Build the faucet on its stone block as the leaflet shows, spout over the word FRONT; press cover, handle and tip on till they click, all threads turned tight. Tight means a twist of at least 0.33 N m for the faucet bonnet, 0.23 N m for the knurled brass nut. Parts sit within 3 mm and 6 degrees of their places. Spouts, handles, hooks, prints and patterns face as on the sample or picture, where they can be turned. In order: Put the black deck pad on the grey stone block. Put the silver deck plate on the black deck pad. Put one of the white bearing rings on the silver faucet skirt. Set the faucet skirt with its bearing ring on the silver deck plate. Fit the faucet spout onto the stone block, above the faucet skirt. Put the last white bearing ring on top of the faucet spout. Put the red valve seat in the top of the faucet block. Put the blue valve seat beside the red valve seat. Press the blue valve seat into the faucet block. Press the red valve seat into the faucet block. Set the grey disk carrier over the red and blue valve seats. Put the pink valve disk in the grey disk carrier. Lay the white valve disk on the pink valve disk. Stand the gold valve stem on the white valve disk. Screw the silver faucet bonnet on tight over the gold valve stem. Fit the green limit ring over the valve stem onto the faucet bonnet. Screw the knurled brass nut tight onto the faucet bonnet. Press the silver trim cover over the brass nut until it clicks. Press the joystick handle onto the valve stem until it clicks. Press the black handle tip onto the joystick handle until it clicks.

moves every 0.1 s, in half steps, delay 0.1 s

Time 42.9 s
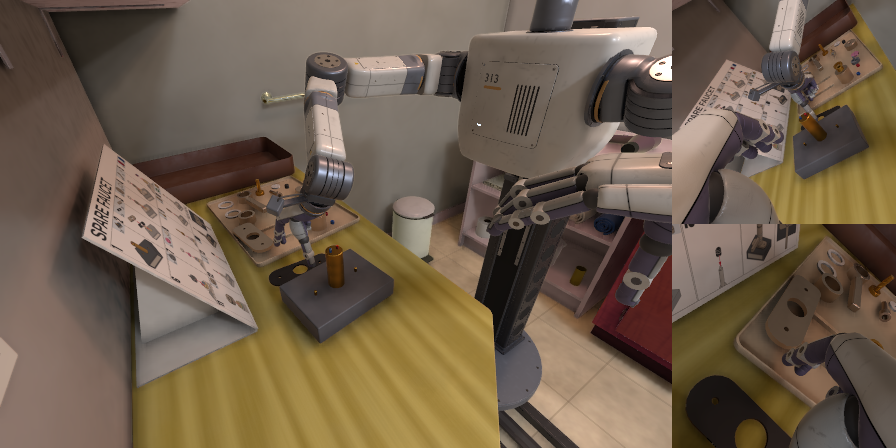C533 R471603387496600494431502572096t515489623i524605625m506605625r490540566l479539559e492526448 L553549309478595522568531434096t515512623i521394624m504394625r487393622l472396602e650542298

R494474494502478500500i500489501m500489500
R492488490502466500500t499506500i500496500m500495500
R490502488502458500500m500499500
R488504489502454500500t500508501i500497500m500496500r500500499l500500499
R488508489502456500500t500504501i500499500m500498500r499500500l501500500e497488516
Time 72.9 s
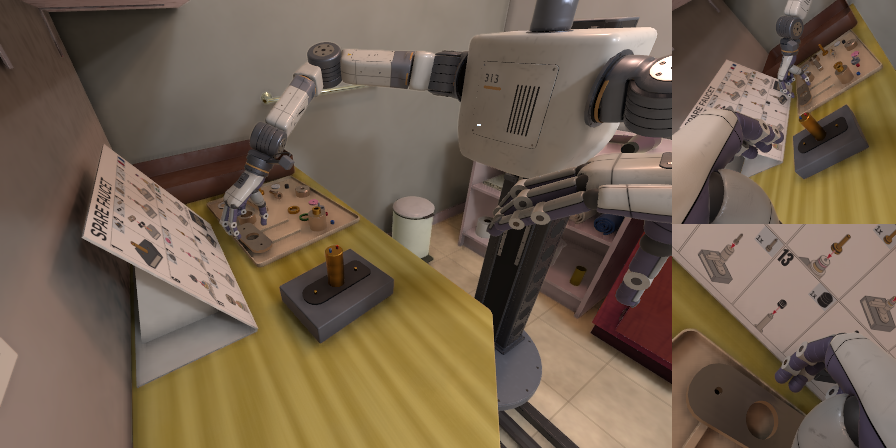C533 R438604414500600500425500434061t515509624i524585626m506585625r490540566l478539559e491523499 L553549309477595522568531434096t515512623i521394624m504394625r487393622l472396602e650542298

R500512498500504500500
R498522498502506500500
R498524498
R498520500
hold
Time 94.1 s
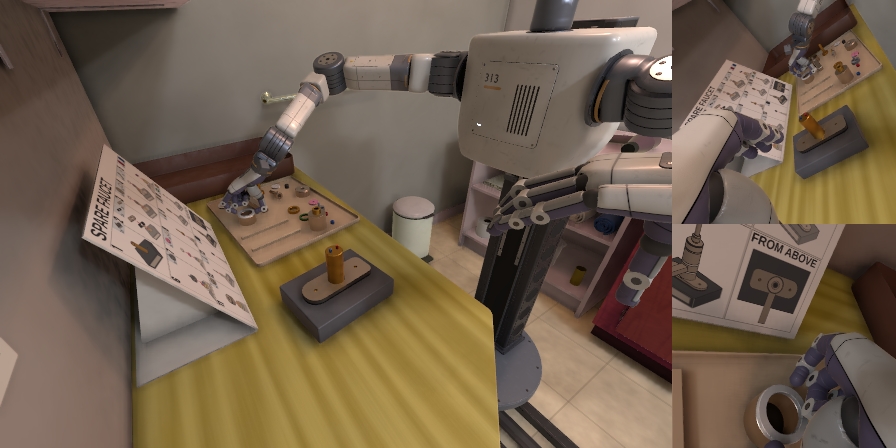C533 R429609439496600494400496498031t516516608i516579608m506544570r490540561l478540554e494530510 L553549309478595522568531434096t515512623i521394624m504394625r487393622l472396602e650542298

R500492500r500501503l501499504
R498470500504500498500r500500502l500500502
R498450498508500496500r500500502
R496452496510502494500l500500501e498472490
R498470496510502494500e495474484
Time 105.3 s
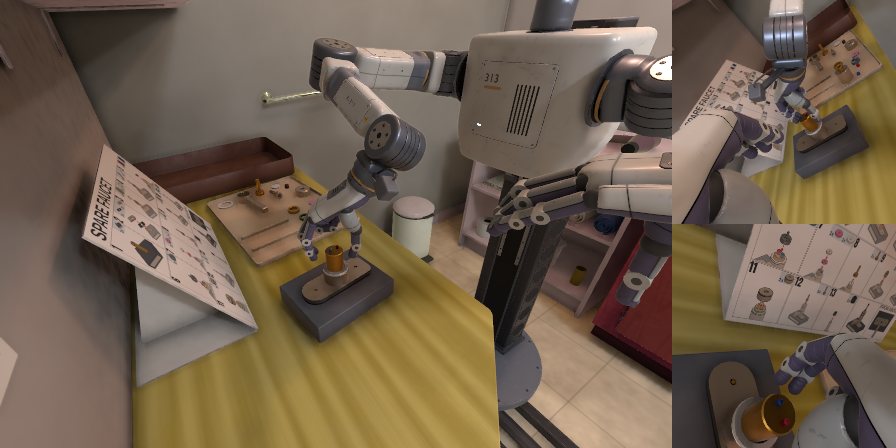C533 R492583365499600499401499511056t515511624i524582625m506582625r490541565l478539559e496515442 L553549309477595522568531434096t515512623i521394624m504394625r487393622l472396602e650542298

R432472601500536498500e475482577
R428486607500536500500
R426490607502536500500
R428492607502536500500
R428492605502536500500e487496579
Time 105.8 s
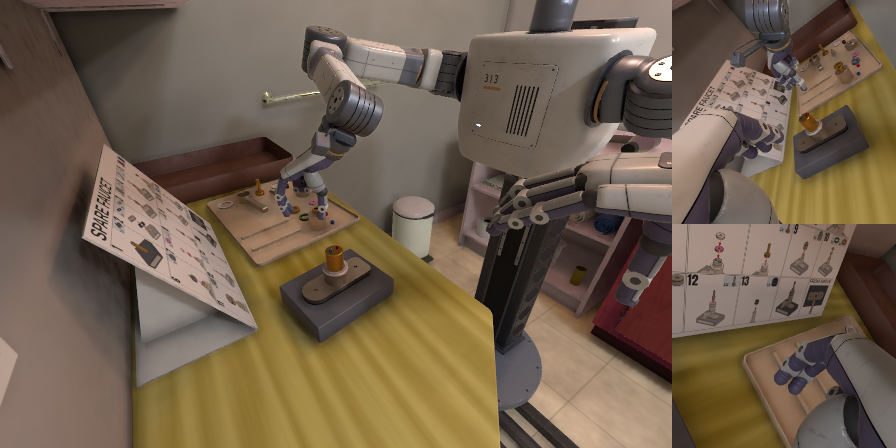C533 R477577386499600499407499537056t515511624i524582625m506582625r490541565l478539559e491512458 L553549309477595522568531434096t515512623i521394624m504394625r487393622l472396602e650542298

R428492607502536500500e491496578
R426490607500536500500e495496576
R428492607500536500500e497502576
R428492607500536500500e501500572
R428492607502536500500
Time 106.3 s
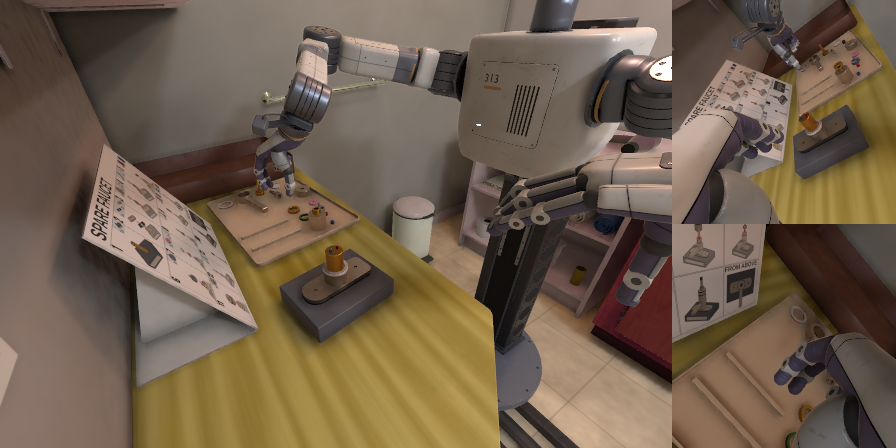C533 R460575411499600499422500563056t515511624i524582625m506582625r490541565l478539559e489512477 L553549309477595522568531434096t515512623i521394624m504394625r487393622l472396602e650542298

R428490607502536500500
R428490605502536500500
R428492605500536500500
R428492605500536500500e508504544
R428492607500536500500e507500536
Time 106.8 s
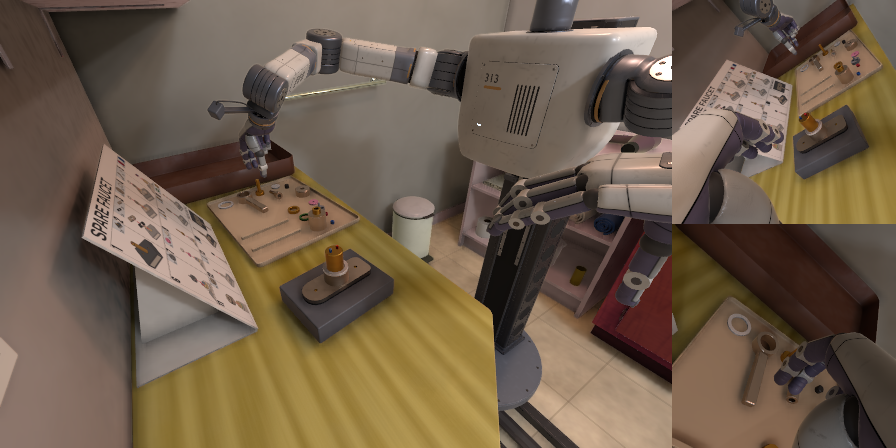C533 R442572439500600500447500585056t515511624i524582625m506582625r490541565l478539559e490514493 L553549309477595522568531434096t515512623i521394624m504394625r487393622l472396602e650542298

R428490605500536502500e505502526
R428496605500534502500e503508520
R430508603502534500500e500514508
R438534593502536500500e494526494
R453570570500536500500e489540482
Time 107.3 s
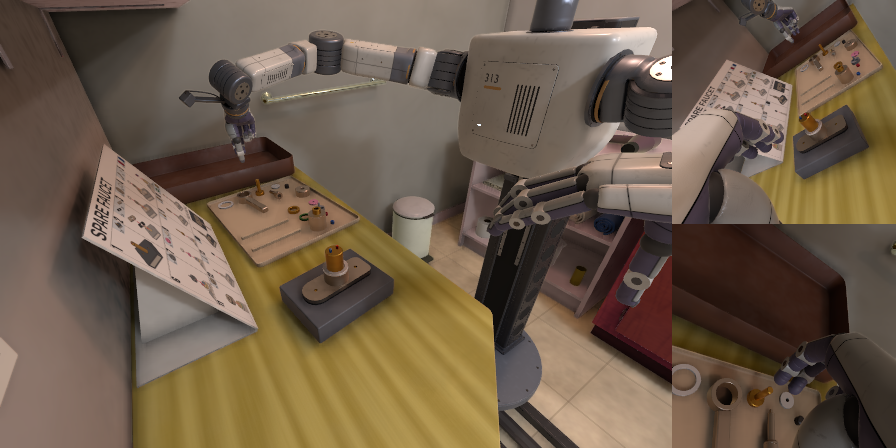C533 R425572465500600500474500596056t515511624i524582625m506582625r490541565l478539559e491517497 L553549309477595522568531434096t515512623i521394624m504394625r487393622l472396602e650542298

R470604543500536502500e483554467
R487622519500536502500e484560457
R496616504502532502500
R500596500502524500500
R500562498500514500500
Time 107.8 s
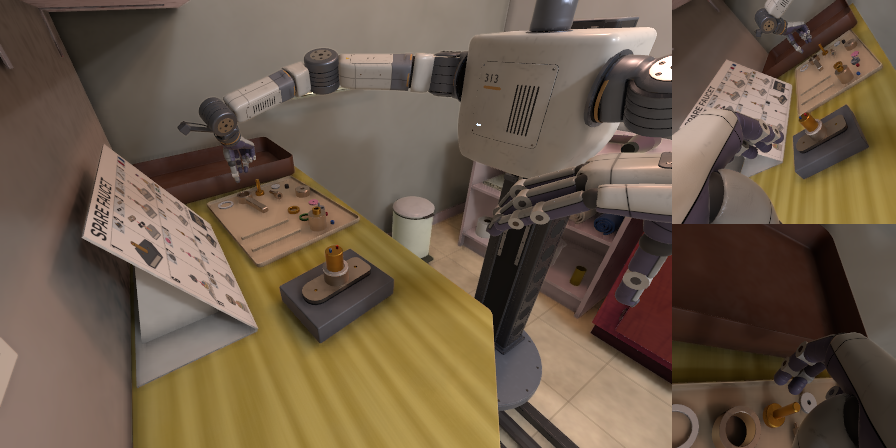C533 R419594473500600500500500600056t515511624i524582625m506582625r490541565l478539559e488527490 L553549309478595522568531434096t515512623i521394624m504394625r487393622l472396602e650542298

R502532500
hold
hold
hold
R496518498t500502500i500499500
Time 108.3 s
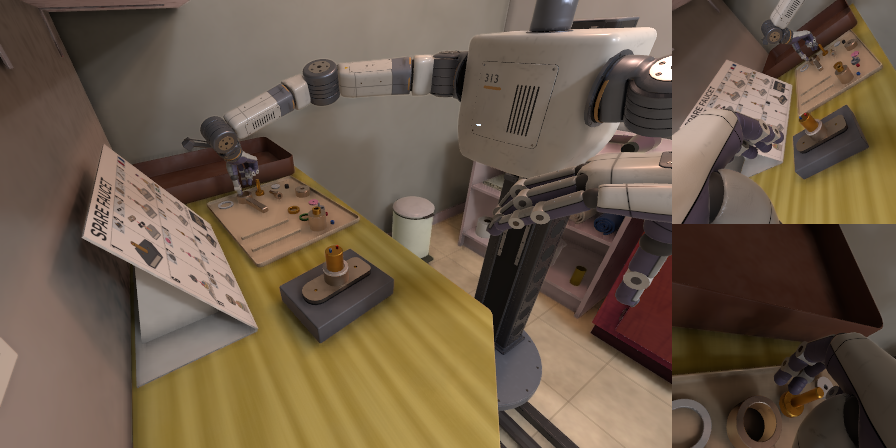C533 R420602472500600500506500600056t515511624i524582625m506582625r490541565l478539559e488533486 L553549309477595522568531434096t515512623i521394624m504394625r487393622l472396602e650542298

R494538496t500501500m500499500
R496546496
R498534498
R500518500
hold
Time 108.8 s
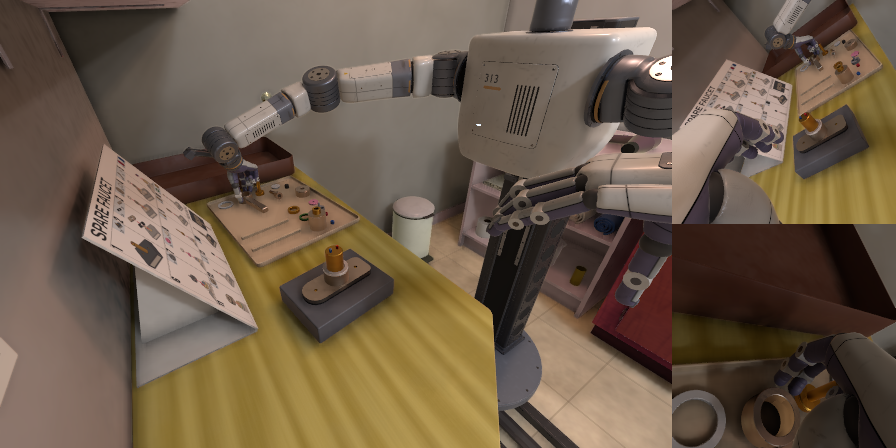C533 R419610472500600500506500600055t515512624i524581625m506582625r490541565l478539559e488537483 L553549309478595522568531434096t515512623i521394624m504394625r487393622l472396602e650542298

R500502500
hold
hold
Rt500512500i500488500m500488500
hold
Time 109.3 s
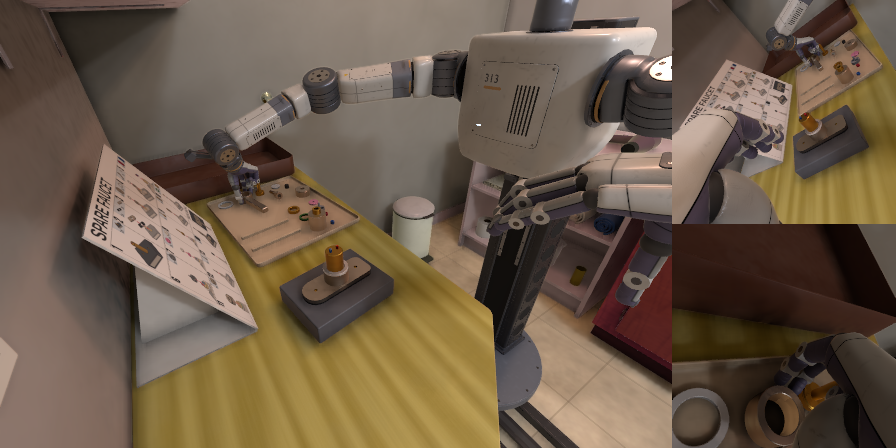C533 R419610472500600500506500600055t515512624i524581625m506582625r490541565l478539559e488538483 L553549309478595522568531434096t515512623i521394624m504394625r487393622l472396602e650542298

Rt500504500i500499500m500499500
Rt501513498i499497499m500498498r500500499l501500499
Rt502526494i498490498m500491497r500500497l501500497
Rt503531491i498485497m500486496
Rt503529491i498484496m500486495r500500497l501500497
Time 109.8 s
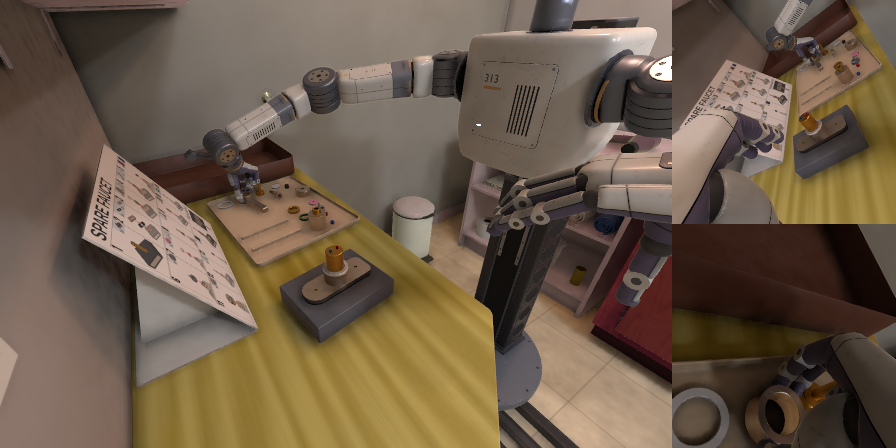C533 R419610472500600500506500600041t515520624i524576625m506576625r490541564l479539558e488538483 L553549309478595522568531434096t515512623i521394624m504394625r487393622l472396602e650542298

Rt503531491i498481496m499483495r500500497l501501497
hold
Rt503531490r500500497l500500498
Rt503532490l500500498
R500496500r500501497
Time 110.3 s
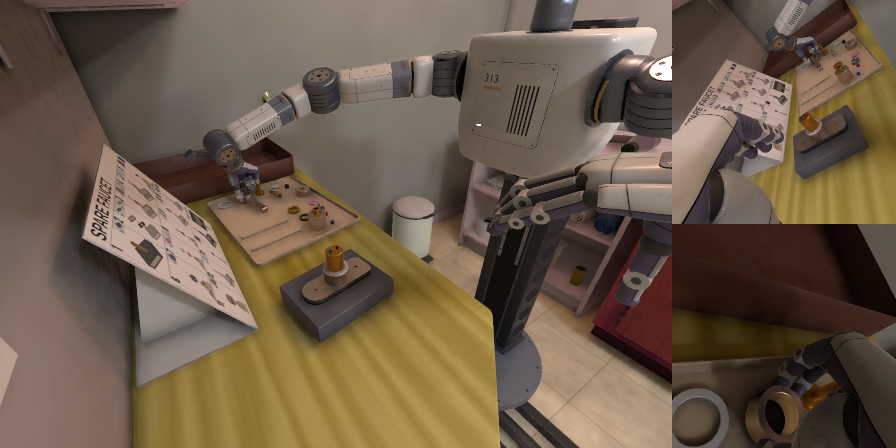C533 R419610472500600500506500600040t515520624i524575625m505574625r490540560l479540554e488538483 L553549309477595522568531434096t515512623i521394624m504394625r487393622l472396602e650542298

R500478500
R500452500m501484495l500501499
R500418500
R500394500500496500500t502532490r499501499l500501499e503442524
R500392500500486500500e505434530
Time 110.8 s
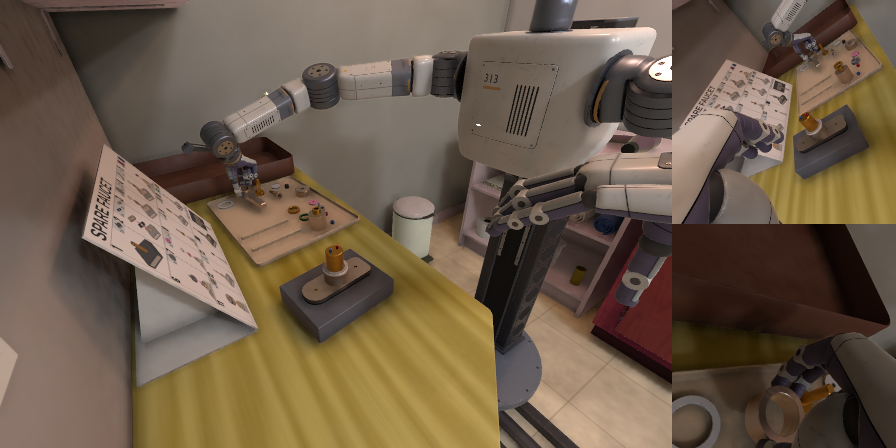C533 R419600472500600500506500600040t515520624i524575625m506574625r490541557l479541552e488531486 L553549309478595522568531434096t515512623i521394624m504394625r487393622l472396602e650542298

R500404500500472500500
R502418498500462498500
R504424494500458498500
R511428484500456498500
R519434471500456498500
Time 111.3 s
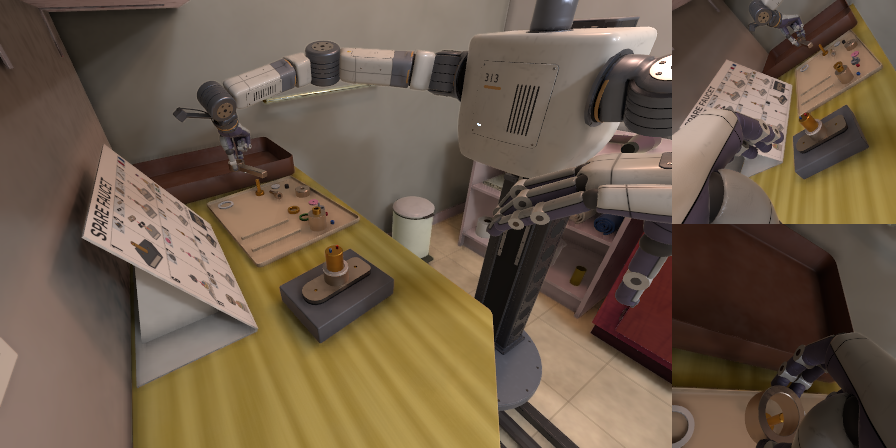C533 R419581472500600500484500599040t515520624i524575625m506574625r490542556l478541551e490521494 L553549309478595522568531434096t515512623i521394624m504394625r487393622l472396602e650542298

R528448459500456498500
R536464448500456498500
R540480440500456498500e509482518
R541492436500456498500e506486512
R543498436502456498500e504492508
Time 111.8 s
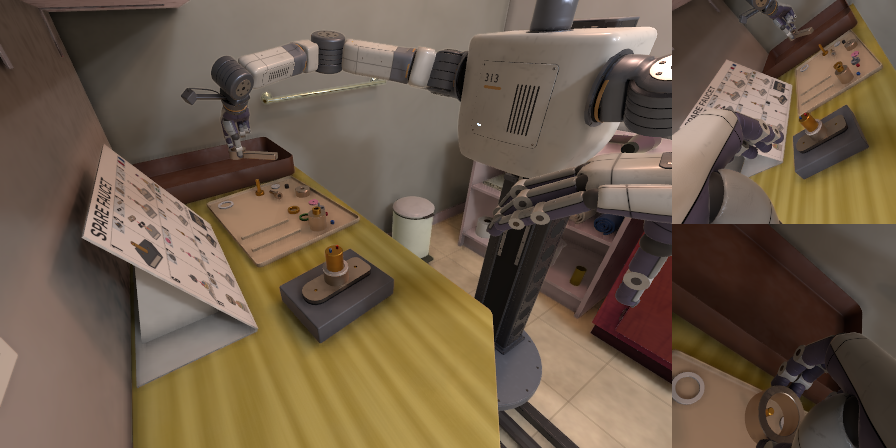C533 R426570462501600501449500586040t515520624i524575625m506574625r490542556l478541551e493515502 L553549309478595522568531434096t515512623i521394624m504394625r487393622l472396602e650542298

R543500436500456498500e504494508
R543502438500456498500e502494504
R543502438500456498500e502494502
R543502436500456498500e500494496
R543500436500456498500
